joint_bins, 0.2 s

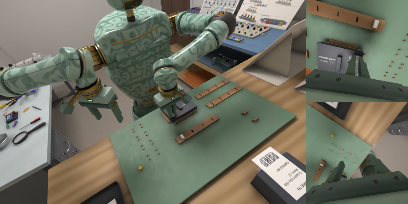R joints 135 63 -102 122 -110 119 -116, 426 -277 181, -1 0 -100, -71 -70 1, 78. L joints 113 4 -100 94 127 -96 118, 455 -48 58, 0 0 -100, 0 -100 0, 10. Torso joints 210. Base. Camera 822 -239 533, -69 23 -68, 48 86 -20

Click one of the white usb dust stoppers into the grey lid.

128 128 128 128 128 128 128 180 126 128 127 128 126 129 128 0 128 128 128 128
